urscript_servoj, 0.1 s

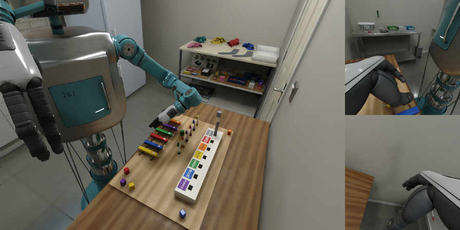R joints 106 12 -54 67 55 -106 42, 565 -101 554, 0 0 -100, 100 0 0, 96, tips 15 -12 123, 21 106 124, 4 106 125. L joints 4 47 -3 108 103 -97 -23, 264 250 185, -61 -32 -73, -46 89 0, 17, tips 15 -24 124, 15 -70 125, 6 -44 75. Torso joints 443. Base. Camera 840 -67 732, -64 47 -61, 58 82 3
servoj([1.8493, 0.2087, -0.9415, 1.1621, 0.9665, -1.8536, 0.7352]) # right
rq_move(0) # right
set_thumb([0.015, -0.012, 0.123]) # right
set_index([0.021, 0.106, 0.124]) # right
set_middle([0.004, 0.106, 0.125]) # right
servoj([0.0766, 0.8212, -0.0454, 1.8820, 1.8054, -1.6883, -0.4011]) # left
rq_move(209) # left
set_thumb([0.015, -0.024, 0.124]) # left
set_index([0.015, -0.070, 0.125]) # left
set_middle([0.006, -0.044, 0.075]) # left
set_torso([0.443])
set_base([0.000, 0.000, 0.0000])

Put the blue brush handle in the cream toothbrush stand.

servoj([1.8495, 0.2084, -0.9416, 1.1613, 0.9664, -1.8533, 0.7347]) # right
servoj([0.0579, 0.7853, -0.0864, 1.8037, 1.7448, -1.6649, -0.4975]) # left
rq_move(210) # left
set_thumb([0.015, -0.025, 0.124]) # left
set_index([0.015, -0.069, 0.125]) # left
set_middle([0.007, -0.043, 0.074]) # left
set_base([0.000, 0.000, 0.0004])
